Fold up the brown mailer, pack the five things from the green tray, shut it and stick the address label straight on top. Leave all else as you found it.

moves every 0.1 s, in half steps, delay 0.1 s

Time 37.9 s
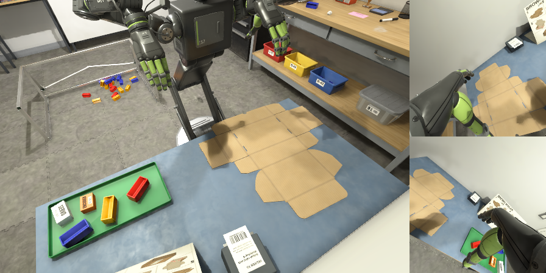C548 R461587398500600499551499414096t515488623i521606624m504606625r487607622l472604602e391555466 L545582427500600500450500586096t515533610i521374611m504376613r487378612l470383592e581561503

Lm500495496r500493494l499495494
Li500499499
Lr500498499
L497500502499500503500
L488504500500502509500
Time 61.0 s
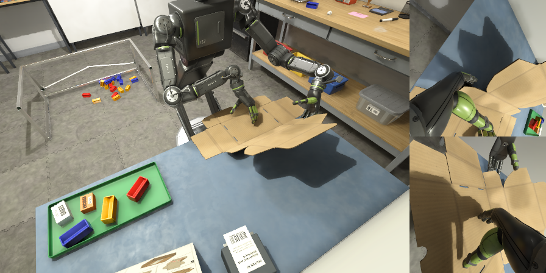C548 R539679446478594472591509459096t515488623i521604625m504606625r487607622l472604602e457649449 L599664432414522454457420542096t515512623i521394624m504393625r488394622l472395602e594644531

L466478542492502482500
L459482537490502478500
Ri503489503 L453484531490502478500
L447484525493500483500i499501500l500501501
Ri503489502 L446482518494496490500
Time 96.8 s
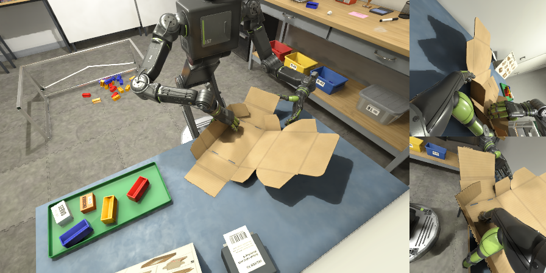C548 R514678430488598519599511503096t515487623i521604625m504606625r488607622l472604602e426631445 L581661438403502475476469592096t515524616i521382617m503382618r488381615l472386595e588663541

L507492505486476496500
R497510504t499501500m500502501 L504500511489478492500
L494512515494486490500
Rm499502501 L484522513500498491500
Rm499502501 L478524510502508492500
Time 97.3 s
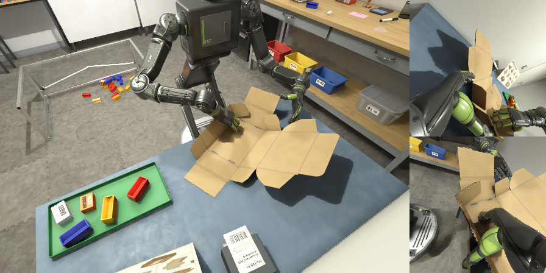C548 R514678430490598518599510503096t515487622i521604625m505606625r488607622l472604602e426631445 L582661440408505461461478589096t515524616i521382617m504382618r488381614l472386595e583667548

Rt499502501 L484516504
hold
hold
Rt499501500m498503501 L501498502
R497512504501498506500m498504500
Rt499500499
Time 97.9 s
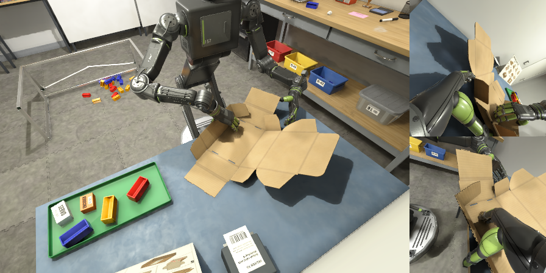C548 R514678430490598518600509503096t515489623i521604625m505605626r488607622l472604602e426631445 L578665441407509464463479590096t515524616i521382617m504382618r488381615l472386595e582667549

Rt499498499
Rm499505500 L502498499
hold
Rt499498499
Rm499506500
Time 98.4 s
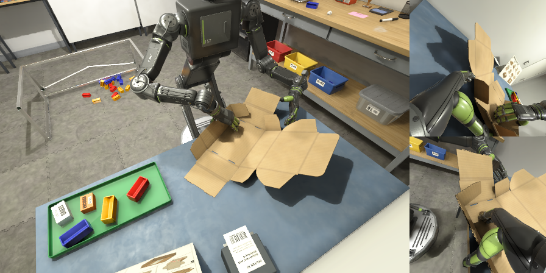C548 R514678430490598518599509504096t516489623i521604625m504605625r488607622l472604602e426631445 L579665441407509464463479590096t515524616i521382617m504382618r488381615l472386595e583667548

hold
Rt498498500
Rm498507500
hold
Rt499501500
R499512503t499502500 L501498502
R496508505t500502500 L512476521
R490504510t501500500m498507499 L525444545i500504502m500502501r500503502l500502502
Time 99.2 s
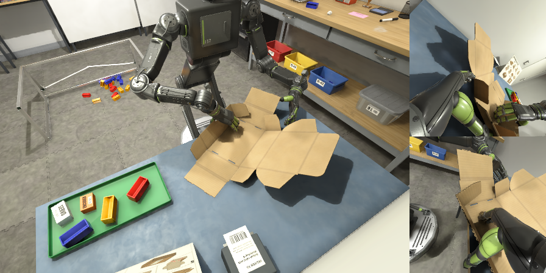C548 R514678430490598518599509504096t514488623i521604625m504606626r488607622l472604602e426631445 L579665442407509464463479590096t515524616i521382617m504382618r488381615l472386595e583667548

R485470515 L519418542496506489500t500490506i500514507m500512507r500512507l500511508
R487422514 L501408518489518472500t500488507i500513507r500512507
R497390504497508504500m501497500 L488426491483530452500i500511505m500511505r500512504l500512507
R506388494495520503500m502495500e504450477 L484458472479538438500t500488503i500510502m500511501r500512501l500509505
R520416487490540506500m502495500 L485478465476542431500t500488502i500511501m500513500r500512500
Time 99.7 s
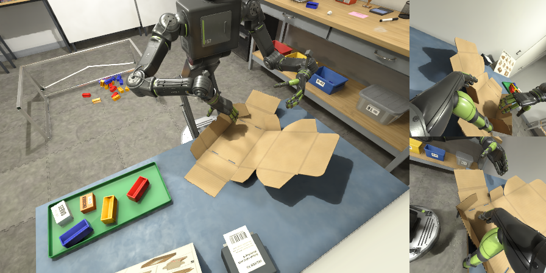C548 R512661432488598518599512500096t515488623i521604625m503610625r488607622l472604602e423626444 L580647446408531477474495597096t515512623i521398625m504396625r488396622l472400604e593661549

R533450477483562507500 L483484466475542429500t500492501i500512500m500512500r500512500
R542472477482574508500 L480486468474542428500t500494500i500511500m500512500r500512500l500510503
R544476476479576507500 L480488468474542428500t500489500i500504500m500505500r500505500
R531484483484554504500 L478490469475542429500t500490500i500504500m500505500r500505500
R514492492492524502500 L477490471475542429500t500495500i500504500
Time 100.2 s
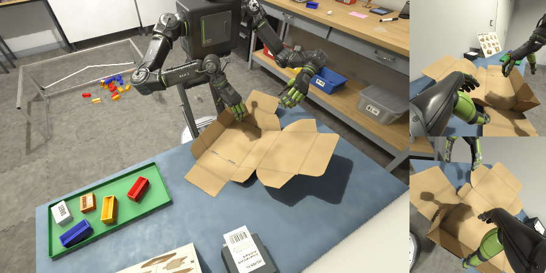C548 R521650425490599509581513443096t515488623i521604625m504607625r488607622l472604602e431619438 L577646437441581495521520596068t515495625i521413626m504412625r488413622l472412609e603648530

L477490471474542428500t500502500i500501500m500501500r500501500
L476490472475542429500t501491500i500504500m500503500r500501500
L480494481484530450500t500501500i500500499m500501500
L492496493492512477500t500493500i500504500m500503500
Lt500502499i500498500m501500500
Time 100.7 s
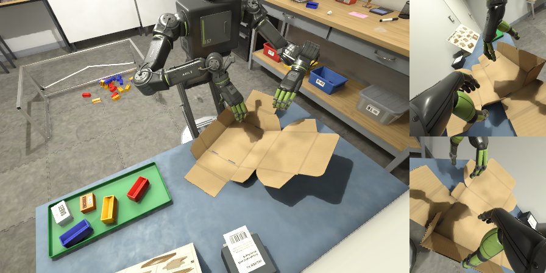C548 R522650425490599507578512439096t515488623i521604625m504607625r488607622l472604602e434619437 L573645430491599490561513578059t515490625i521417625m504416625r488415622l472413609e604637517

hold
Lt500503500i500498500m500499500
hold
hold
L497498504
hold
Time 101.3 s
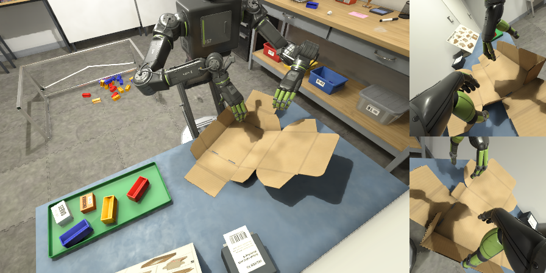C548 R522650425490599507578512439096t515488623i521604625m504607625r488607622l472604602e434619437 L574645430492599489561514578061t515491625i521416625m504416625r488415622l472413609e604636517

hold
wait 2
B500495501
B499483503
B498469506
B498457509
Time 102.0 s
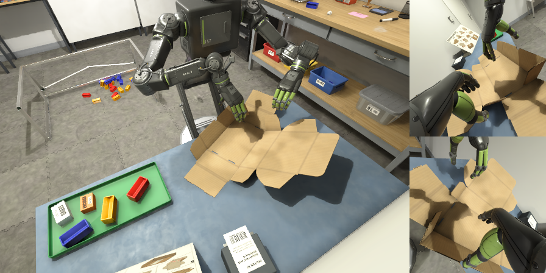C548 R521650424489599507578513439096t515488623i521604625m504607625r488607622l472604602e432619436 L573645430491599489561514578061t515491625i521416625m504416625r488416622l472413609e602637516

L486496496 B498449510
B497447510
B497450510
B498458509
B498469507
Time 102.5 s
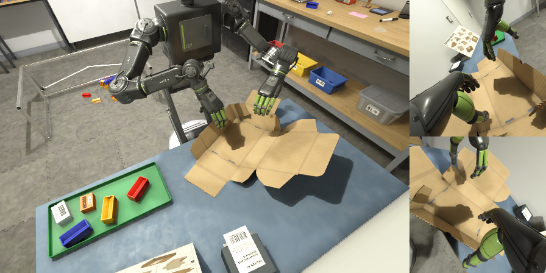C548 R500650414490599507580512442096t515488623i521604625m504607625r488607622l472604602e412619424 L551645421492599489558513580061t515491625i521416625m504416625r488416622l472413609e579636510

B499484503
hold
hold
hold
hold
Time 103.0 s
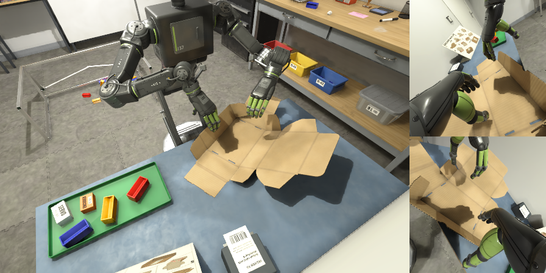C548 R495650411489599507581513443096t515488623i521604625m504607625r488607622l472604602e406619419 L546645419492599489557514581061t515491625i521416625m504416625r488416622l472413609e572637508

hold
hold
hold
hold
hold
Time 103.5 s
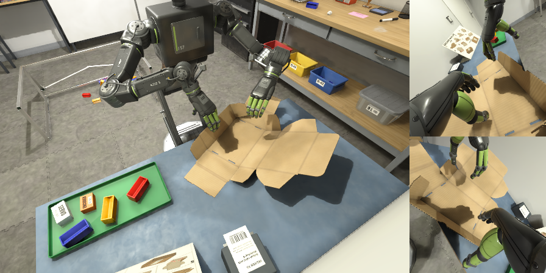C548 R494650411490599507581512443096t515488623i521604625m504607625r488607622l472604602e406619419 L545645419492599489557514581061t515491625i521416625m504416625r488416622l472413609e572637508

hold
hold
hold
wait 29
R502542503 L503538505
R506588506 L507578508
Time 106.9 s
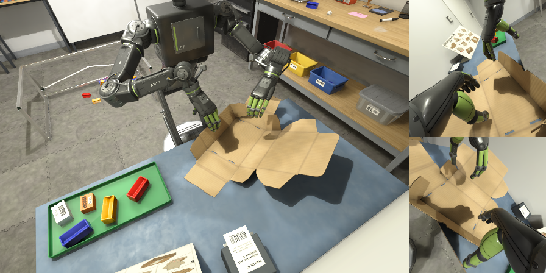C548 R495650411490599507581512443096t515488623i521604625m504607625r488607622l472604602e406619419 L545645419492599488557514581061t515491625i521416625m504416625r488416622l472413609e572637508

R502610508 L506598506
R498600505 L502594503
R496562505 L499596503
L498590501
L499564503
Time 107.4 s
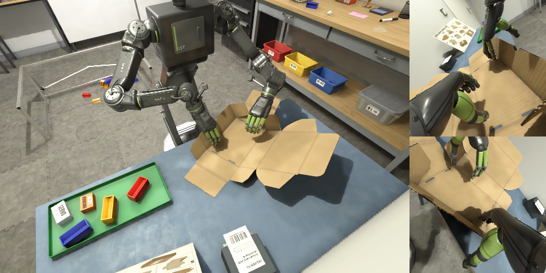C548 R495673412489599507581513443096t515488623i521604625m504607625r488607622l472604602e404629424 L546672420492599489557514581061t515491625i521416625m504416625r488416622l472413609e568646515

R499500503 L499536503
R496506505 L498524501
R489514509 L498522501
R478510514 L499516503
R475506521
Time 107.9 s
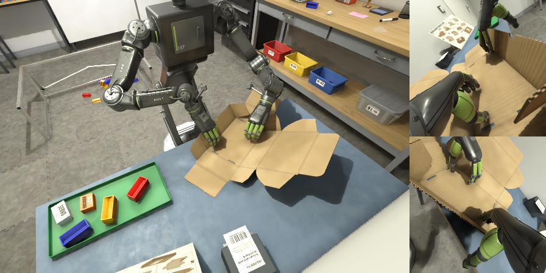C548 R493675413490599507581512443096t515488623i521604625m504607625r488607622l472604602e403630425 L546679420492599488557514581061t515492624i521416625m504416625r488416622l472413609e566649517

R483500528500506500500 L497516504501506502500t500499500
R492500534500514500500 L497516506499514503500t500498500
R496498539500518500500m500500501 L497514506499518503500
R497498540500518500500 L496514509498518501500
R497500540501516502500i501500500m500498501e510510501 L495514507497518502500t499498500
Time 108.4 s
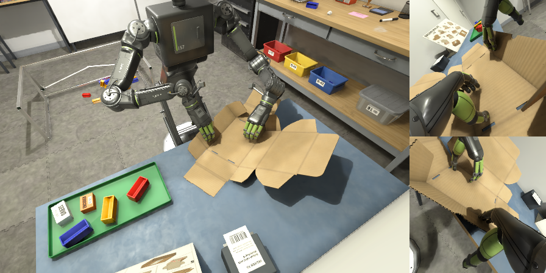C548 R490675421491599507575511435096t515488623i520606624m504608625r488607622l472604602e399632427 L546679420492599490564513575061t516491624i521416625m504416625r488416622l472413609e566648515

R497500540501516502500 L495514507497518504500t498498500
R499498539501518502500m500497501 L496514509499518503500
R502500540501518502500m500496501 L498514508498518501500
R503500539500516500500 L498514508498520501500t497499501
R503500539500516500500m500496500 L497514506499520503500t496500501
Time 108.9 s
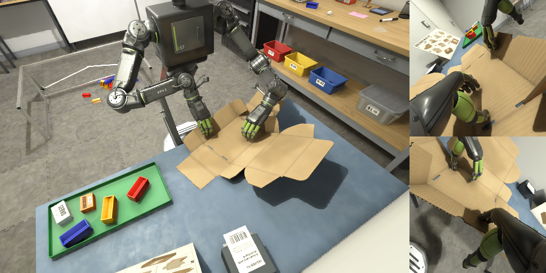C548 R489676431492599509563512423096t515488623i521605624m504608625r488607622l472604602e403636428 L545680421491599491576513564058t517489624i521416625m504416625r488416622l472413609e566646512

R505500538501518502500m500496500 L497514506499518503500t495501501
R506500540503518501500i500502499 L498514508499518503500t495502501
R508500539503516501500 L498514508499518503500t494502500
R507500537501516502500m501496501 L498514508499518503500t494503500
R504500523 Lt494504500
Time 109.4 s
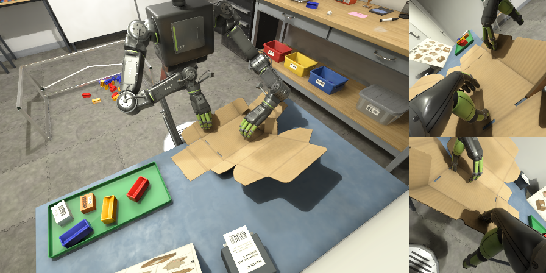C548 R491675441494599510550512414096t515488623i521604625m503607625r488607622l472604602e411642431 L543679422489599494585513551058t517488625i521416625m504416625r488416622l472413609e566644508

Lt494504500
R501500502i501504499m500495501 Lt493505500
hold
Lt493506499
Ri499499500
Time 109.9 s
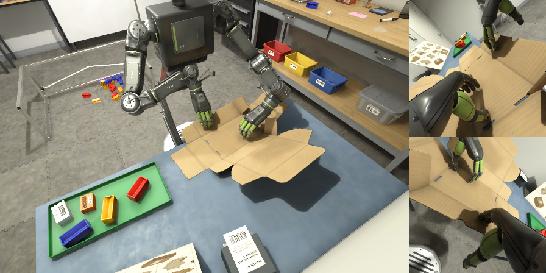C548 R491675444494599510548512413096t515488623i522607624m504607625r488607622l472604602e414644432 L543679423489599494587513548058t516488625i521416625m504416625r488416622l472413609e566644508

Lt492506499
Lt492507499
Rm501494501
hold
Lt492507500
hold
Lt491508500
hold
Rm500494501
hold
Lt492508499
hold
hold
hold
Rm499495501 Lt492508499
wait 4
Lt493507499
hold
Lt494507499
hold
hold
Lt495506499
hold
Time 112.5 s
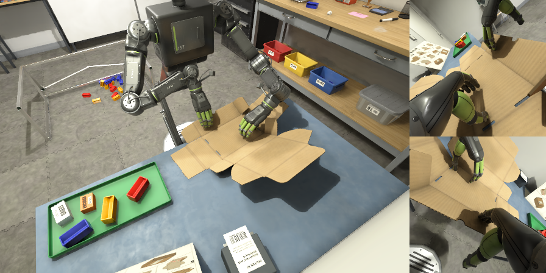C548 R491675444494599510548512413096t515488623i521606624m504606625r488607622l472604602e414644431 L543680423489599494587513548061t514491624i521416625m504416625r488416622l472413609e565644508

hold
hold
Lt496506500
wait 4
Lt496505500
hold
hold
Lt497504500
hold
hold
hold
Lt497504501
hold
L502514503499502503500
Lt497504500
Rm499496501
hold
hold
hold
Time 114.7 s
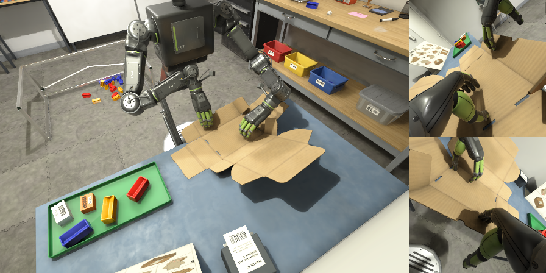C548 R491675444494599510548512413096t515488623i521606624m504606625r488607622l472604602e414644431 L543679423489599494587513548060t515491624i521416625m504416625r488416622l472413609e566643507

hold
hold
Lt497505499
hold
hold
hold
hold
hold
Rm500497501
hold
Lt496504500
hold
hold
hold
Lt497503500
hold
Rm499497500
Lt497503501
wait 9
Lt497504499
hold
L502512503
L500506504t498504500
R499502510499502498500 L501504506499504503500
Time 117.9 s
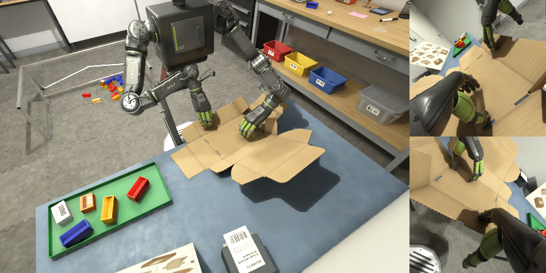C548 R491675443494599510548512413096t515488623i521606624m504606625r488607622l472604602e414644431 L543680423489599494587513548060t515490624i521416625m504416625r488416622l472413609e565643507

R500504521495502496500 L501504506498510501500
R500504530493500495500m500497501 L499504507498512501500
R501504531493500495500 L499504507499514503500
R501504531495500496500 L498504505499514503500
R502504529495500496500 L498504505498514501500
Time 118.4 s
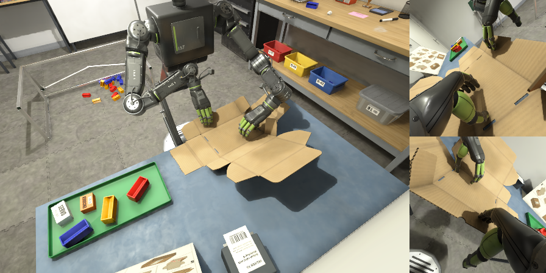C548 R492676449498600504548505412096t515488623i521606624m503607625r488607622l472604602e415646433 L543679423487599495591514540061t516491624i521416625m504416625r488416622l472413609e565643506

R502504520495500496500e506504503 L500510504500510500500
L502518503
R510488492493490499500 L502520503
R520474475483474498500m501495501 L500520504t496502501
R521480472470458496500m501499500
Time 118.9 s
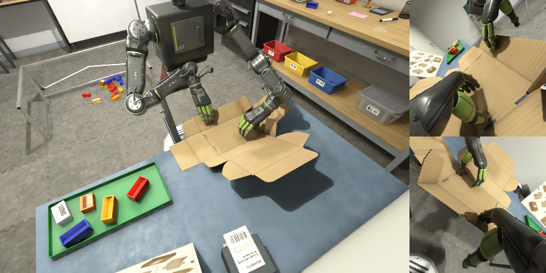C548 R493675450501600498553498415096t515488623i521606624m504604626r488607622l472604602e417647434 L543680424488599495593513535061t516492624i521416625m504416625r488416622l472413609e565641504

R514500483463446495500m500502499 L502520503
R508516489458440494500m500503499 Lt496501500
R508526486455438493500e439466488
R513532482455438493500e440464490
R515538478458438494500e444468494
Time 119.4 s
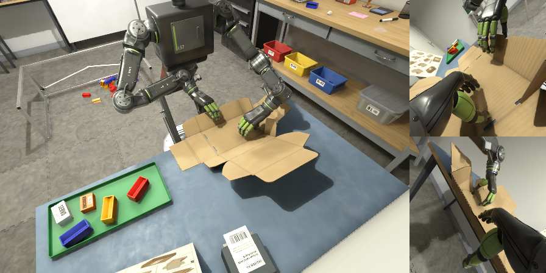C548 R497678444515592465586470458096t515488623i521606624m504606625r488607622l472604602e407638429 L543680424489599495593512535061t516491625i521416625m504416625r488416622l472413609e565641504

R511530483469454494500e462478498
Lt495501500
hold
R502500499500500500500
hold
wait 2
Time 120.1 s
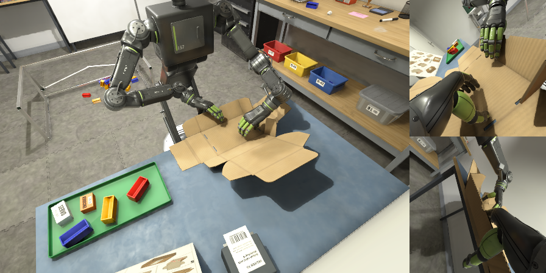C548 R499682441528585455592463488096t515488623i521606624m504606625r488607622l472604602e399634428 L543680424489599495593512535061t516491624i521416625m504416625r488416622l472413609e565641504

hold
hold
hold
hold
Lt494500500
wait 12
Lt494500500
hold
hold
hold
hold
hold
hold
hold
Lt494499500
hold
hold
hold
hold
R504492491511496508500
R506486483523494512500
R508482482528496514500
R507484484529498516500
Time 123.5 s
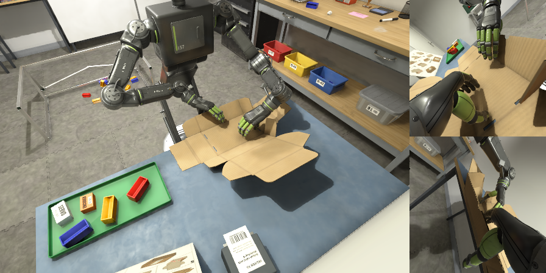C548 R500681439524590465594470487096t515488623i521606624m504606625r488607622l472604602e399629425 L543680424489599496593512535060t516491624i521416625m504416625r488416622l472413609e565641504

R507484484529498518500
R507486484529500518500
R510488485530500517500e523444476
R512490484529500516500e525446479
R511490483529500516500
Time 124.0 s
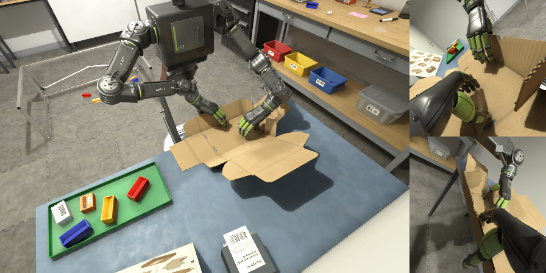C548 R501677436509599490598489482096t515488623i521606624m504606625r488607622l472604602e404616419 L543680424489599496593512535060t516491624i521416625m504416625r488416622l472413609e565641504

R511494483530500517500
R512496480530500517500
R513498482528500517500
R510506485523500512500t500501500 Lt495500499
R506518490516500507500
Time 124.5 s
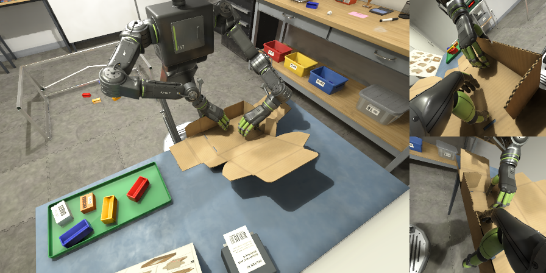C548 R504676432494599516598509481096t515487623i521606624m504606625r488607622l472604602e412604415 L543680424489599496593512535060t516490624i521416625m504416625r488416622l472413609e565641504

R503524496
R500526500t499502500e512508500
R497524502502500503500t499502500e504504500 Lt495500501
R496522500t499503500m499502501
Rt499503501m499503502 Lt496499501
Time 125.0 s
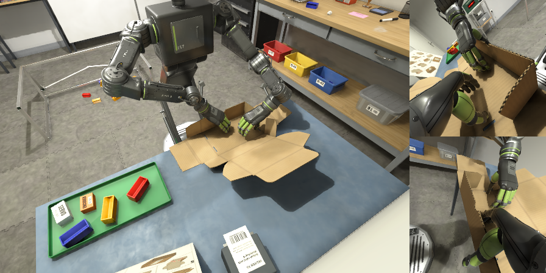C548 R505678432495598519598509481096t516490623i521606624m505605624r488607622l472604602e414604415 L543680424489599495593512535061t515491624i521416625m504416625r488416622l472413609e565641504

hold
Rm499504501
Rt498502500m498504501
Rt498502500m498505501 Lt497498500
hold
Rm498506500
Rm498507500
hold
Rm498508500 Lt498499501
hold
Rm497509500
hold
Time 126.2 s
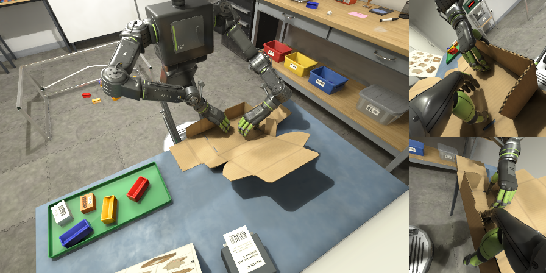C548 R505678432496598519598508481096t515492623i521606624m504604626r488607622l472604602e413604415 L543680424489599495593512535060t515491625i521416625m504416625r488416622l472413609e565641504

Rm497510499
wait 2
Rm497511499 Lt498499500
hold
Lt499498499
Rt500501500m497512498
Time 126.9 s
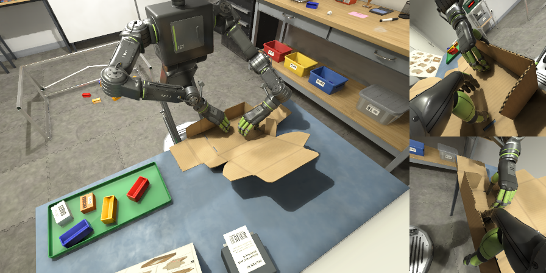C548 R505678432496598519598508481096t515492623i521606624m504605625r488607622l472604602e413604415 L543680424489599495593512535060t515491625i521416625m504416625r488416622l472413609e565641504

hold
hold
Rm497513498 Lt499499501
hold
hold
Rm497513498
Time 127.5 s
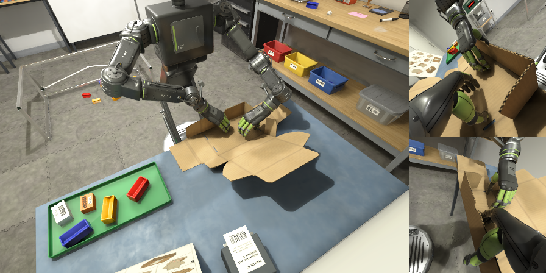C548 R505678432496598519598508482096t516492623i521606624m504605625r488607622l472604602e413604415 L543680424489599495593512535060t515491624i521416625m504416625r488416622l472413609e565641504

hold
Rm497514498
hold
Lt499498501
hold
Rm497515498
hold
hold
Rm497514498
Lt500498500
hold
hold
Rt500499500
Rm497512498
hold
Rt500501500
Lt500498500
Rm497511498
hold
hold
Rt499500500
Lt499498500
hold
Rm497510498
Rm497510499
hold
Rt498500500
Rm497509499
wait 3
Lt499498501
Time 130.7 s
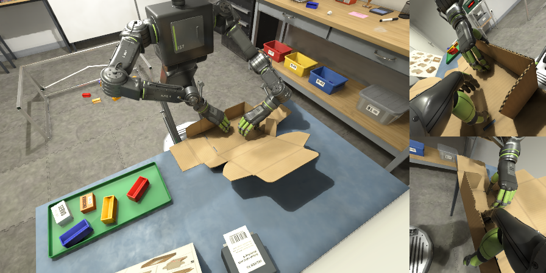C548 R505678432496598519598508481096t515491623i521606624m504607625r488607622l472604602e413604415 L543680424489599495593512535060t515491624i521416625m504416625r488416622l472413609e565641504

L501506502
L501484502
Rm497509499 L499444503
Rm497507499 L497400506t501500500
Rt500501500 L502380515500498504500t501501500
L512380521500494509500
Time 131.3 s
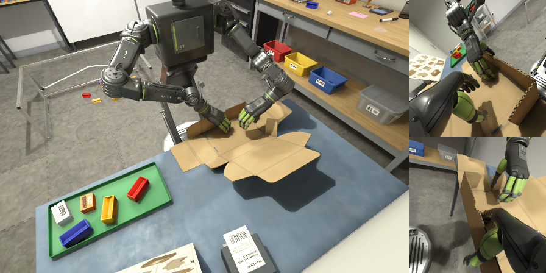C548 R505678431496598519598508482096t515491623i521606624m504608625r488607622l472604602e413604415 L542665425487599495593514534059t515489625i521416625m504416625r488416622l472413609e567639504

Rm497506500 L543408531504484520500t500513499i500488500m500488500r500487500l500491497
Rm497505500 L583450543510468534500t500524498i500483500m500476499r500479500l500483493
L613480552511458544500t500529493i500470491m500469492r500469492l500475486
Rm497504500 L622492556511456549500t501527489i500473487m500473489r500473488l499477484
L622496556512454551500t501517490m500484491e529508573
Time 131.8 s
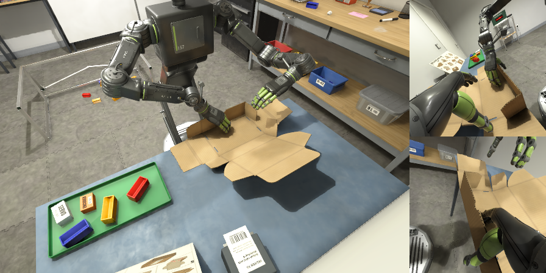C548 R505678431496598519598508482096t515492623i521606624m504608625r488607622l472604602e413604415 L560648436462592494574534557096t515518621i521390621m504387621r488387618l472390598e576636514

Rm497504501 L618500551513452552500t500509494l499494494
L610508542514450554500t500504497
Rm497503501 L598518528516446558500t498501498
Rt500500501 L588524518515444560500t499500499
L582528512515444560500
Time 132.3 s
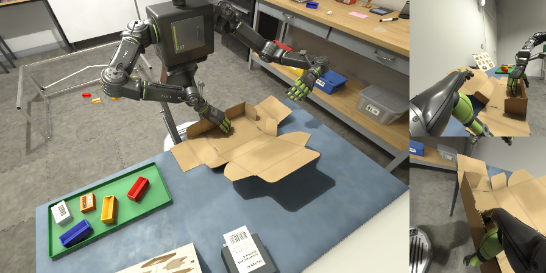C548 R505678431496598519598507482096t515492623i521606624m504608625r488607622l472604602e413604415 L588649447427564476516550585096t515531612i521377613m504376614r488376610l472383592e580639530

Rm498503501 L575540507514446558500l499497497
L568558503515446556500
Rt500501500m498502501 L550580495513458543500
L524600486505480522500
Rm498502501 L493594474
